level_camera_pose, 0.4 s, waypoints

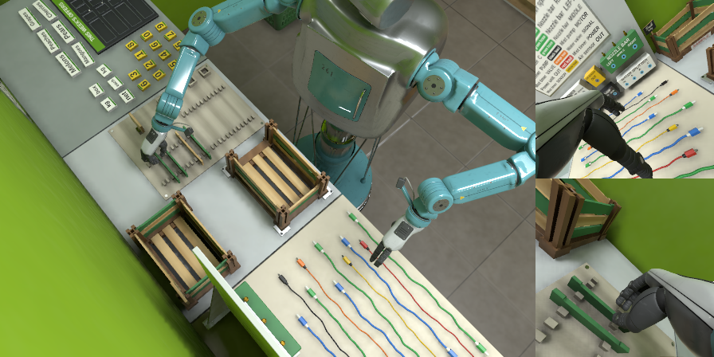R -362 1424 665, 1 100 0, -75 1 -66, 14, tips 15 32 124, 24 61 126, 6 61 126. L 334 1257 321, 0 100 0, 63 0 77, 96, tips 15 12 123, 21 -106 124, 4 -106 125. Base. Camera 1476, 0 92 38, 100 0 0
R409856416501600500425501434014t500500500i500500500m500500500 L584814330500600500563500577096t500500500i500500500m500500500 B500500500

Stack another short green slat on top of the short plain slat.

R410861416499600500425499434014
